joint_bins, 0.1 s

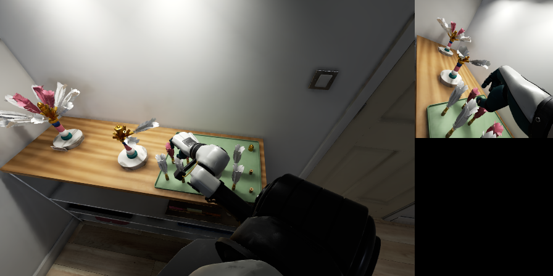R joints -15 19 133 0 -50 24, 431 -282 1039, 51 2 -86, 86 -10 51, 14, tips 15 27 124, 15 67 125, 7 44 74, -10 40 66, -22 39 60. Torso joints 447. Base. Head -46 46. Camera 46 -62 1551, 49 -50 -72, -72 -70 0

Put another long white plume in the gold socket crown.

117 123 130 110 133 149 36 128 128 128 128 128 128 128 128 128 128 128 128 128 128 128 128 128 128 128 128 128
